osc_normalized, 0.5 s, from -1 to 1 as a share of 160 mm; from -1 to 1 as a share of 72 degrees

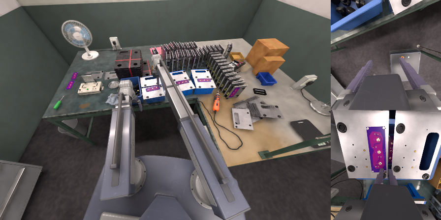R 776 155 932, 0 0 -100, 97 26 0, 13. L 484 287 932, 0 0 -100, 0 -100 0, 80. Camera 32 9 1620, 56 6 -83, 11 -99 0

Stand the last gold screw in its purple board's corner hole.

[-0.001, 0.000, -0.042, 0.000, 0.000, 0.000, 0.68, 0.000, 0.000, -0.043, 0.000, 0.000, 0.000, -1.00]
